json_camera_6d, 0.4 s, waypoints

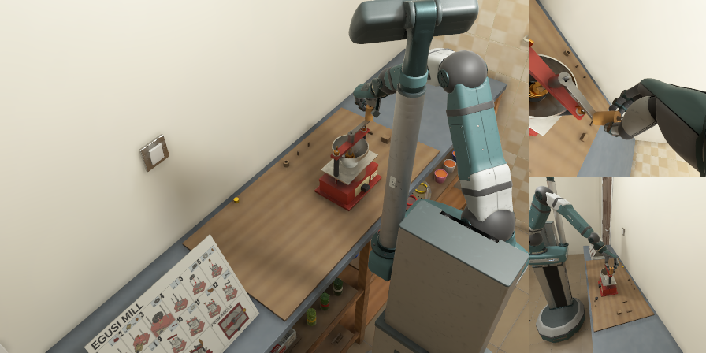R 342 -225 1703, 35 43 83, -70 -47 54, 21, tips 15 27 125, 25 62 126, 7 62 125. Base. Camera 1378, -8 -70 -71
{"arm": {"position": [0.342, -0.225, 1.703], "rotation": [-0.620, 0.773, -0.135, -0.701, -0.469, 0.536], "gripper": 0.021, "thumb": [0.015, 0.027, 0.125], "index": [0.025, 0.062, 0.126], "middle": [0.007, 0.062, 0.125]}, "base": [0.000, 0.000, 0.000]}

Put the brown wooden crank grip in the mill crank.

{"arm": {"position": [0.342, -0.224, 1.704], "rotation": [-0.620, 0.773, -0.134, -0.701, -0.469, 0.537], "gripper": 0.043, "thumb": [0.015, 0.016, 0.125], "index": [0.025, 0.076, 0.125], "middle": [0.007, 0.075, 0.125]}, "base": [0.000, 0.000, 0.000]}
